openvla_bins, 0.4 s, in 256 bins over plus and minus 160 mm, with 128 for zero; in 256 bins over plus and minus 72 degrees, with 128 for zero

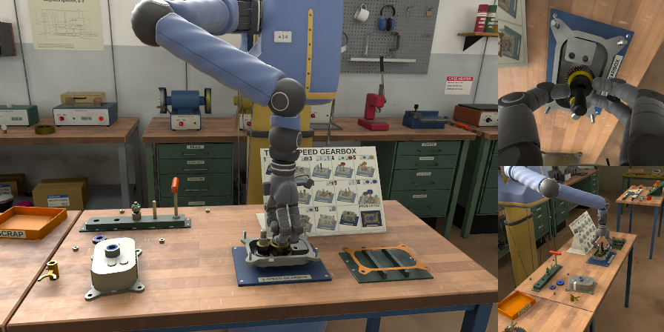R 79 183 967, -3 95 31, 30 30 -91, 33, tips 0 -29 159, 15 27 161, -15 27 161. Base. Camera 552, 2 -95 -31

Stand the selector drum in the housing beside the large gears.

129 101 119 128 128 128 55 128 128 128 128 128 128 128 128 128 128 128 128
